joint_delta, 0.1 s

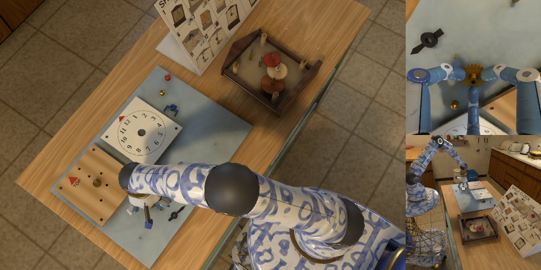R joints -31 41 -12 100 13 40 -4, 503 179 28, 0 0 -100, 96 28 0, 28, tips 0 -22 133, 19 11 132, -19 11 132. Torso joints 516. Base. Camera 209 279 1213, 22 -28 -93, -82 -57 -3

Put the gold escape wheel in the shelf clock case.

R500499500501500499500497t500503500i498499500m502499500
